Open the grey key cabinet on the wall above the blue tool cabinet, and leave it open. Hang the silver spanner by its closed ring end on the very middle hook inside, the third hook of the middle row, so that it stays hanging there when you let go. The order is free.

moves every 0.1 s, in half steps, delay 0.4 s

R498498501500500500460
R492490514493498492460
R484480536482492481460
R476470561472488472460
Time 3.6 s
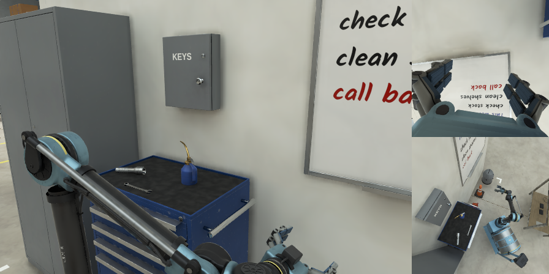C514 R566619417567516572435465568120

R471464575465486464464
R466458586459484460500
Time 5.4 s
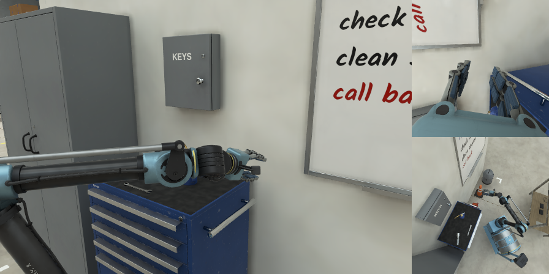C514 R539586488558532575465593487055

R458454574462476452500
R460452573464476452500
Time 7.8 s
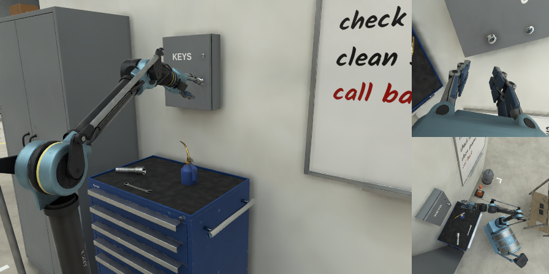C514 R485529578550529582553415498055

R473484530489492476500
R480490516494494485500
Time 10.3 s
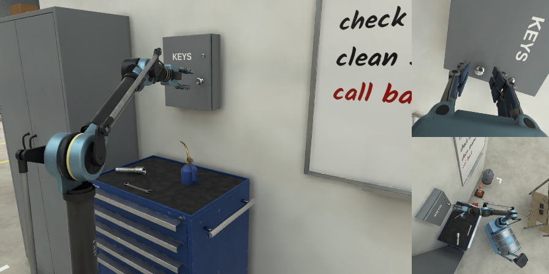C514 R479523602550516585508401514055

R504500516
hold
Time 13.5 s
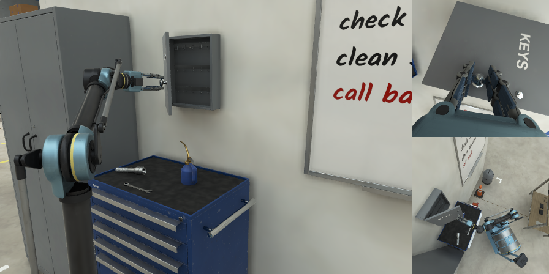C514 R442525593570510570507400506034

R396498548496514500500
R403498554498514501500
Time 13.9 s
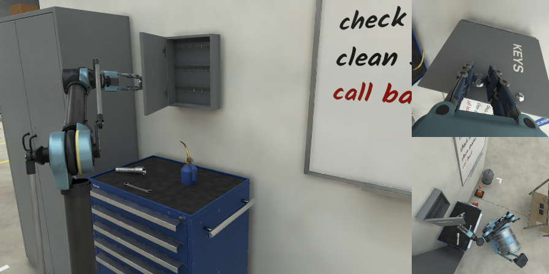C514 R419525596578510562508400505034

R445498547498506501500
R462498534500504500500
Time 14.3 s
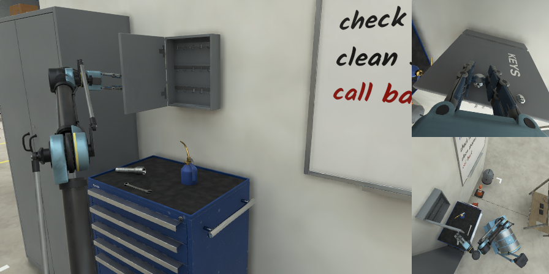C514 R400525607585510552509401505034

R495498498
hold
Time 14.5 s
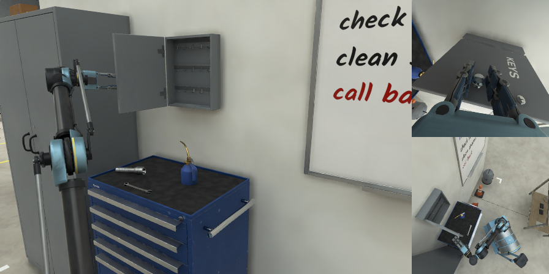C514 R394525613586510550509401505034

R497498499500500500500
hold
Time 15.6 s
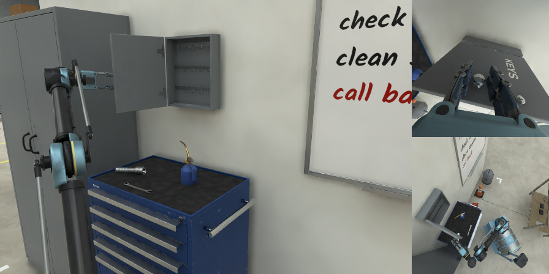C514 R392525615587510549508400505048

R434518461492496507500
R430538456487494516500
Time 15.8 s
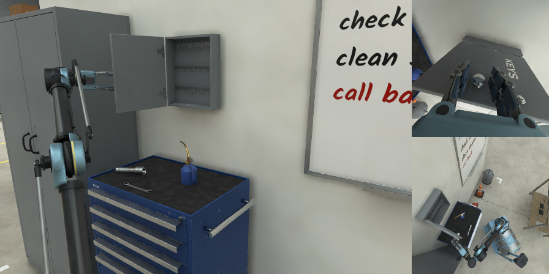C514 R392525615587510549509400505050

R433558453483490522500
R444570453478488528500
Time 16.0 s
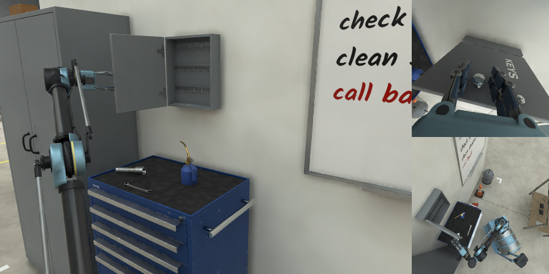C514 R391525615587510549509400505050

R458578452477488530500
R473578452477486530500
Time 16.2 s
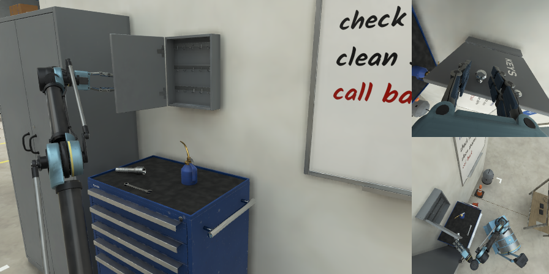C514 R384527610586514550511401507050

R491578454477486530500
R502576454475488531500
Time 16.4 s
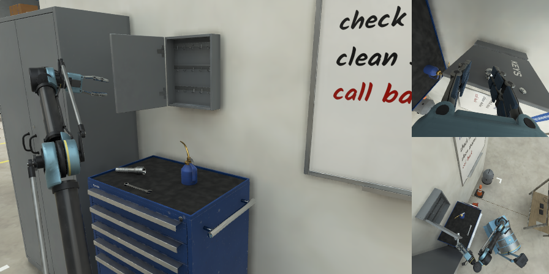C514 R376533605583523552518403514050

R512576459476488533500
R522576462478488532500
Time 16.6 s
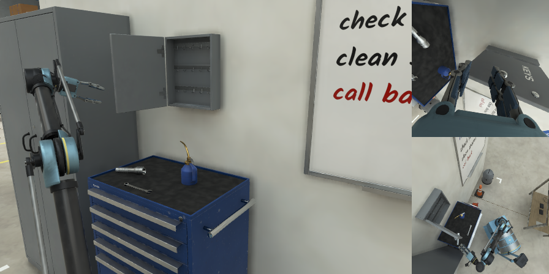C514 R372541600577535553527406522050

R530576465478488532500
R535576467478486532500
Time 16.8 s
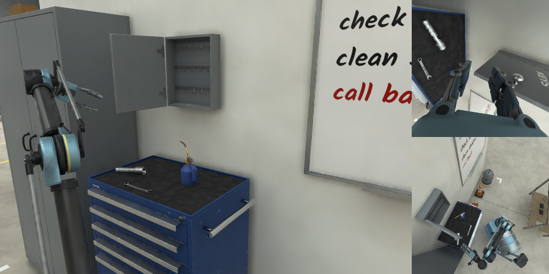C514 R371549595570547554535412531050

R541576472480486531500
R546578476480486531500
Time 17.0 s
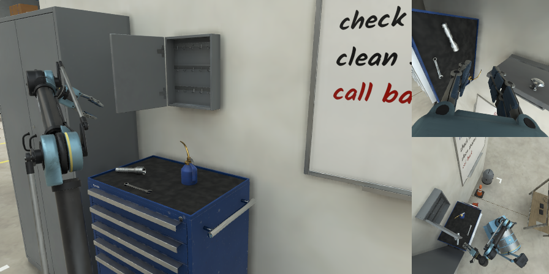C514 R372558591562559552543419540050

R552578480480488531500
R556578483481488533500
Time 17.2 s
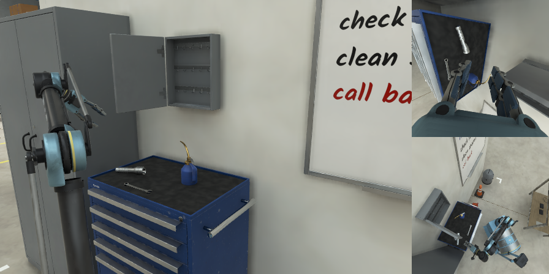C514 R375566587552569550550428548050

R558580484482486532500
R563582485484486532500
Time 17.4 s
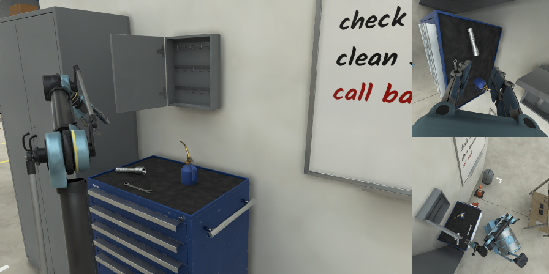C514 R380574584541578547555437555050

R563582486484486532500
R564582488484488532500
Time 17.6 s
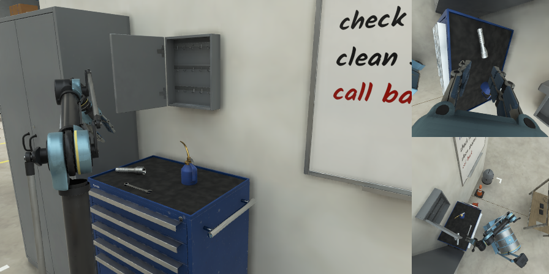C514 R385583582530585543559448562050

R563580486484488532500
R561576485486486531500
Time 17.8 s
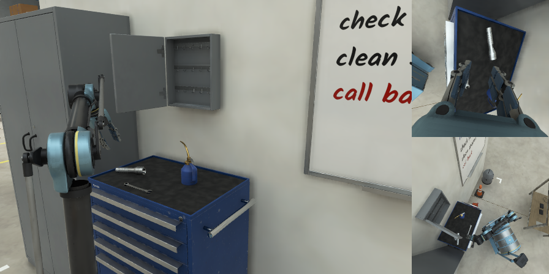C514 R392592581517591539561460568050

R553566488488488526500
R543556490491490521500
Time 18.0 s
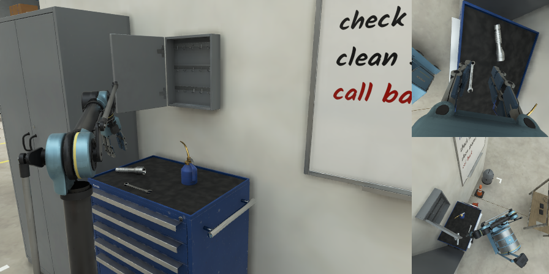C514 R397599579507593536562468572050

R533542492493492515500
R523528493494496513500
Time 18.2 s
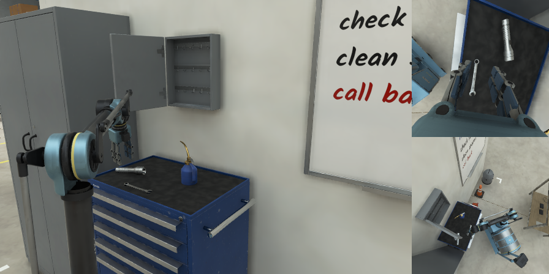C514 R406610578491595529561482577050

R512514498496498506500
hold
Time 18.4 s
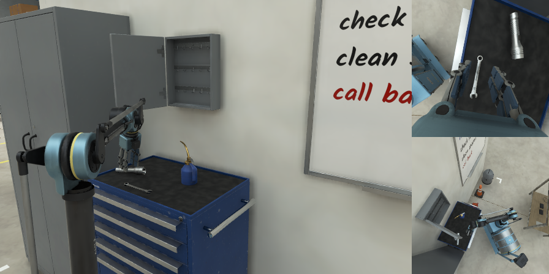C514 R412617576479595525559491581050

R498500501
hold
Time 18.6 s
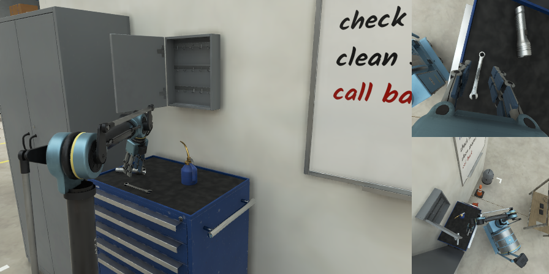C514 R416622575472593522556497583050

R497500499500500500500
hold
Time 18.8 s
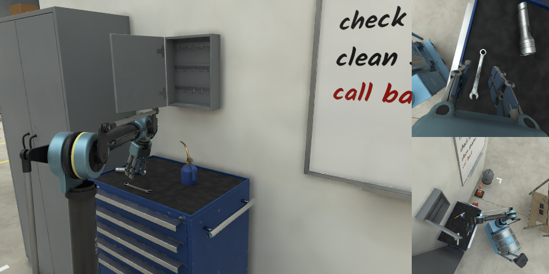C514 R417624575469593521556500583050

hold
hold
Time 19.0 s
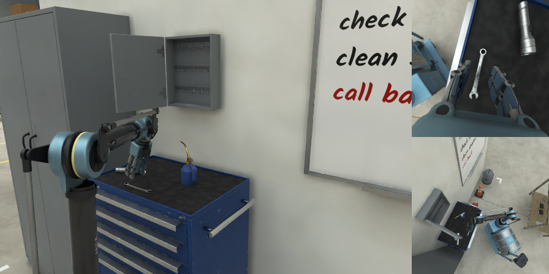C514 R418624575469593520555500583050

hold
hold
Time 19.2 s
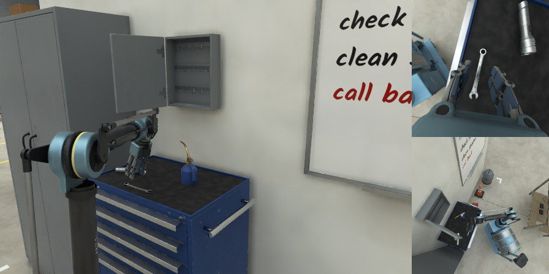C514 R418624575469593520555500583050

R498498501
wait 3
R496522501500500500486
R494542502
R493550505
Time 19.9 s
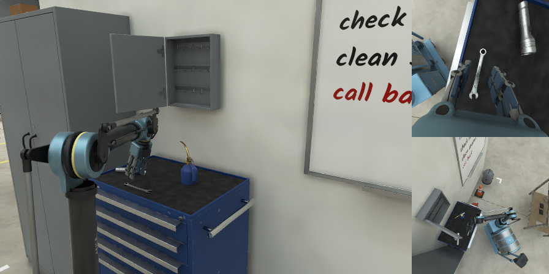C514 R418624575469593520555500583050

R491546504
R491536504
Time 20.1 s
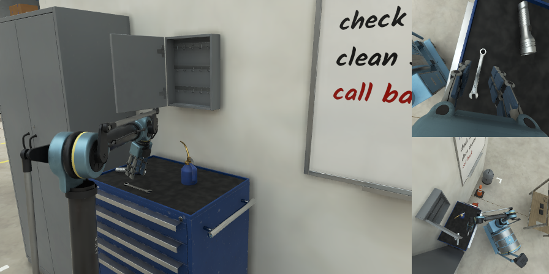C514 R418624575469593520555500583050

R491526504
R493518503
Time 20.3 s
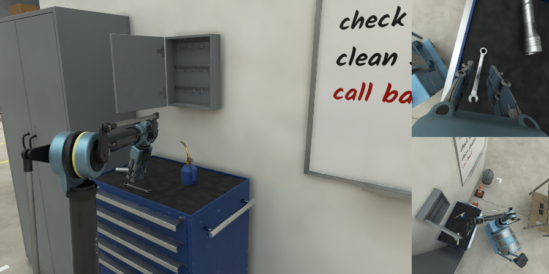C514 R417629576469593520555500583039

R494510502
R494506502
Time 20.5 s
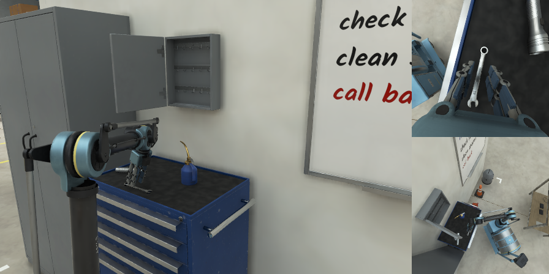C514 R417635576469593520555500583036

R494506502
hold
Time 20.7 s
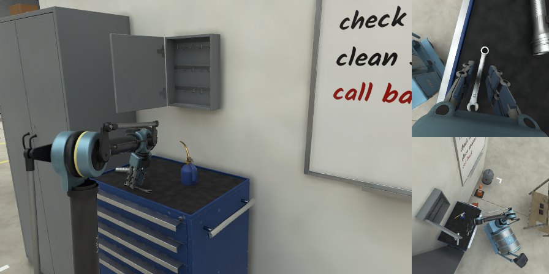C514 R416638576469593520555500583036

hold
hold
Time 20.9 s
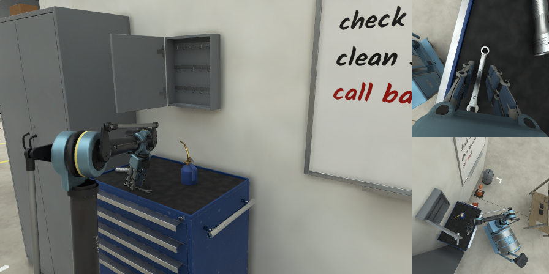C514 R416639577469593520555500583036

hold
hold
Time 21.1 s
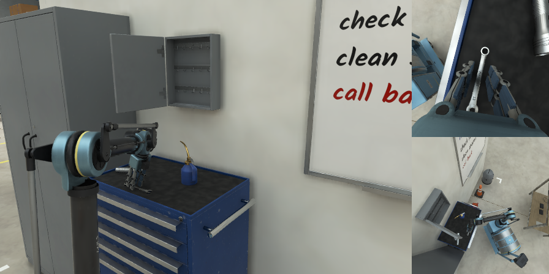C514 R415639577469593520555500583036

R498502501502500499490
R498502501502500499490
R498502501500500500466
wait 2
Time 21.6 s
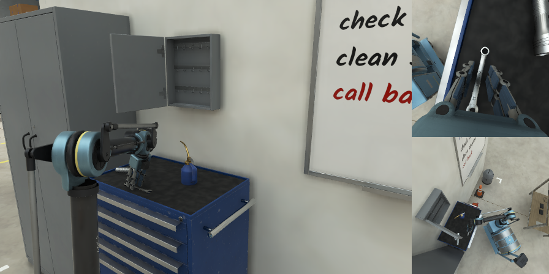C514 R415639577469593520555500583036

hold
hold
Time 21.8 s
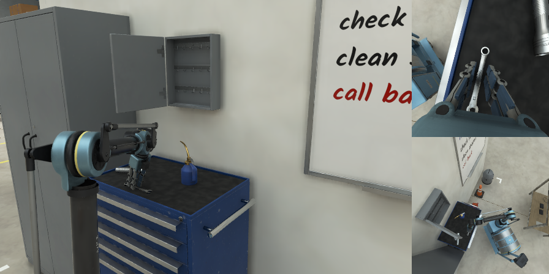C514 R415639577469593521555500583027

hold
R500472504504502499500
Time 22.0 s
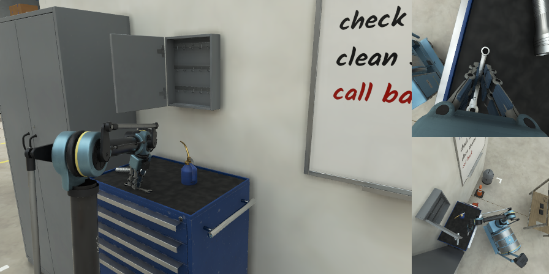C514 R415639577469593520555500583013

R501442508506508498500
R504428516512516498500
R509428524521524498500
R513430527525528497500
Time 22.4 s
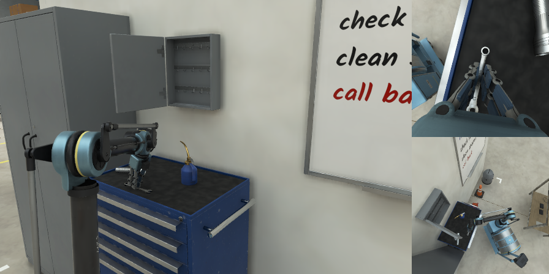C514 R415639577469593520555500583013

R513432529525530497500
R514434531525532497500
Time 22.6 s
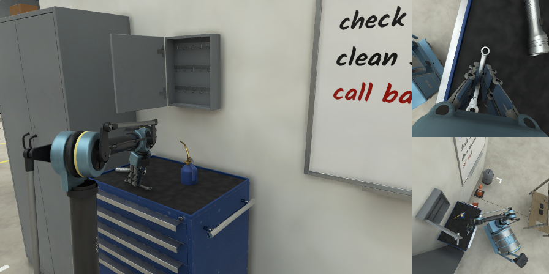C514 R416633578470593523558498582013

R518434531527532498500
R518432530527530498500
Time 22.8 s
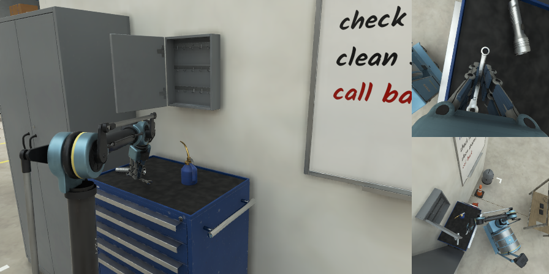C514 R417626580473591531564493577013

R518430530527530498500
R518430530527530498500
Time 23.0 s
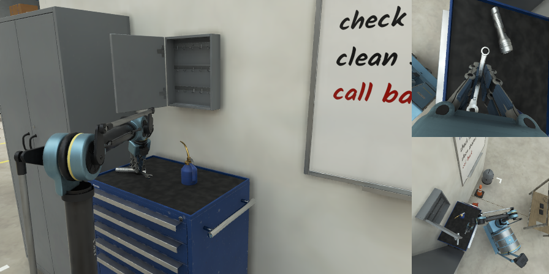C514 R419619583478588541572486568013

R520430529529530497500
R522430530530530499500
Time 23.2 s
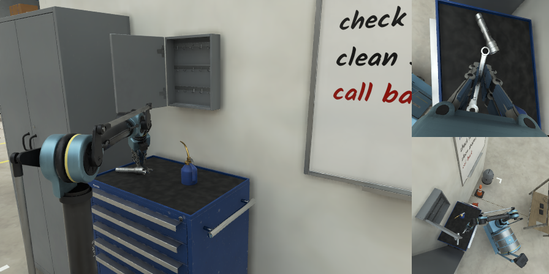C514 R421612587484584551579480558013

R525428531530528499500
R527426530528528500500
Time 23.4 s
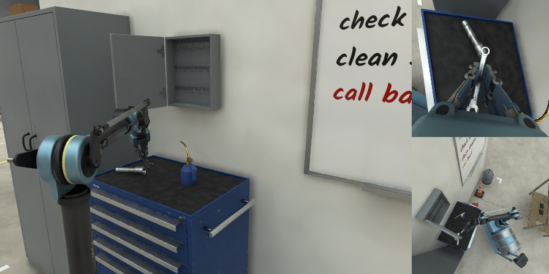C514 R423605590491579560584474547013

R529426530529528502500
R531426531530528501500
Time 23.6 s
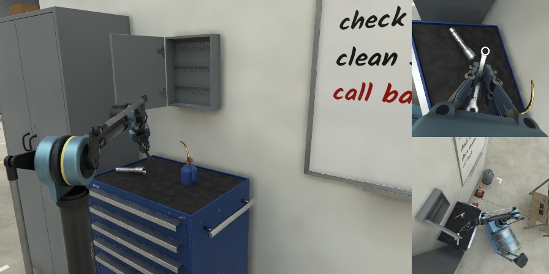C514 R425598593498573568589470535013

R534424532532526500500
R534422534533526502500
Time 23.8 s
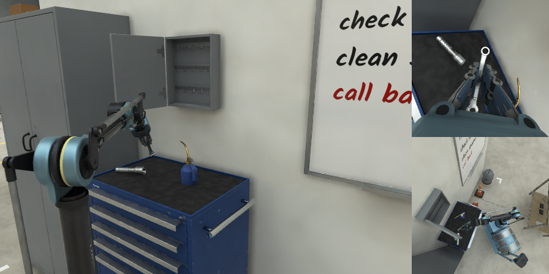C514 R428590596505566575592467522013

R536422533533524502500
R539422534533524502500
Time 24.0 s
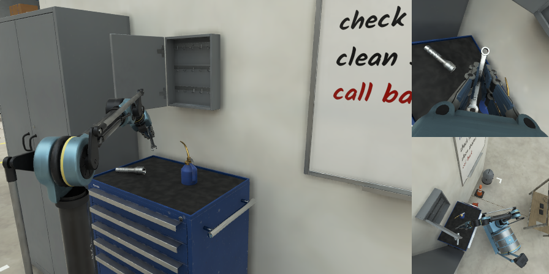C514 R432582600513558580594466510013

R544422537533524502500
R547422538534522504500
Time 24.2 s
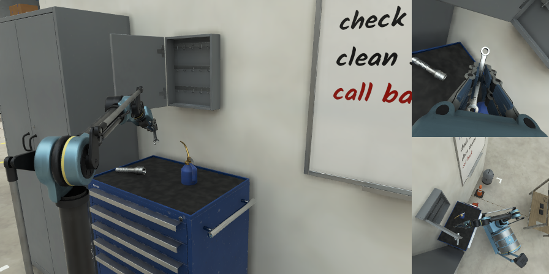C514 R436574603520549585594466497013

R548422537536522504500
R550422536536520504500
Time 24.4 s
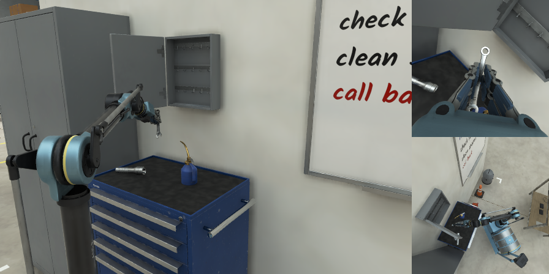C514 R440566607527540588594468485013

R551424538536520504500
R550426535536518504500
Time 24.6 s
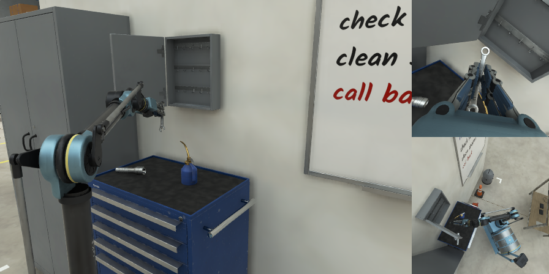C514 R445558610534530589592472474013

R546432532535516502500
R540442527532514500500
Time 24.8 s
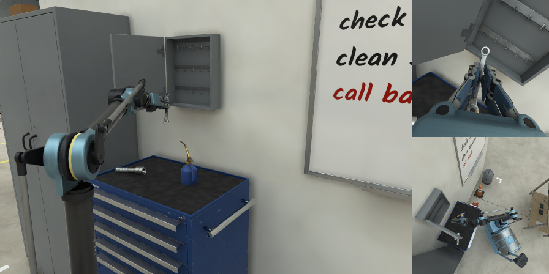C514 R450550614541520589590477464013

R535452523528512500500
R525462516520508501500
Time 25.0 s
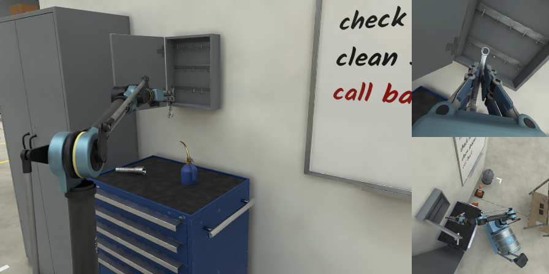C514 R456542618547510588588484455013

R517474511513506499500
R506486504508504499500
